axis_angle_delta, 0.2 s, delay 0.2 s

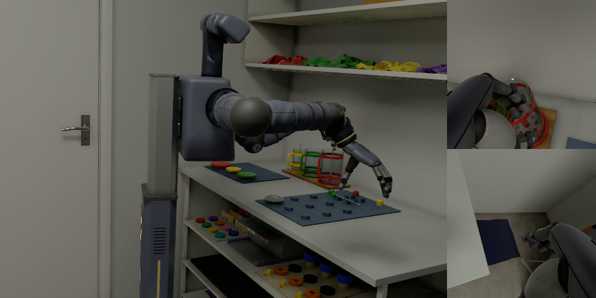R 399 -440 240, 0 0 -100, 87 -50 0, 96, tips 15 -12 123, 21 106 124, 4 106 125, -13 107 122, -28 104 102. L 717 372 209, 31 -10 -95, -58 -81 -10, 24, tips 15 -28 124, 24 -66 125, 6 -67 125, -10 -40 66, -22 -39 60. Base. Camera -263 -1557 565, 23 96 -19, 97 -22 5

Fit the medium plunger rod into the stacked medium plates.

right position: 0.0 0.0 0.0
left position: -2.2 -6.3 -4.3; rotation: 0.65 0.62 -0.44 28.5; gripper: 2.3; thumb: 0.0 0.0 0.0; index: 0.0 0.0 0.0; middle: 0.0 0.0 0.0; ring: 0.0 0.0 -0.1; little: 0.0 0.0 -0.1
base: 0.0 0.0 0.0
